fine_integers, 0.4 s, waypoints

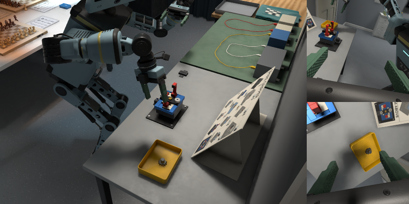R 483 -536 223, 28 -20 -94, 81 -47 35, 80. L 462 67 261, -27 -94 -21, -96 27 4, 110. Base. Camera 610 -1293 870, -13 74 -66, 98 18 0
48322,-53559,22347,24383,13993,2134,8035,46202,6681,26131,11586,-14749,8883,11000,0,0,0

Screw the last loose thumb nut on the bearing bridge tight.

48340,-54573,22460,24290,13915,2132,8035,46222,6712,26111,11585,-14747,8879,11000,-14,10,0
